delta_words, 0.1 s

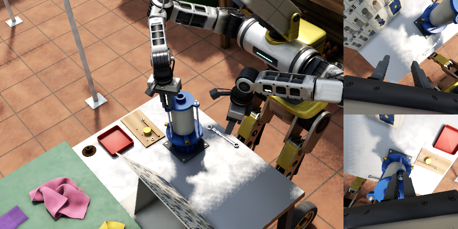R -129 1156 1177, 0 100 0, -95 0 32, 12. L 85 1101 1008, -25 97 7, 26 0 96, 50. Base. Camera 1438, -7 71 70, 100 10 0

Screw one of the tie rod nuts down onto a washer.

R away 1 cw 27 close 4 L right 0 B500500500
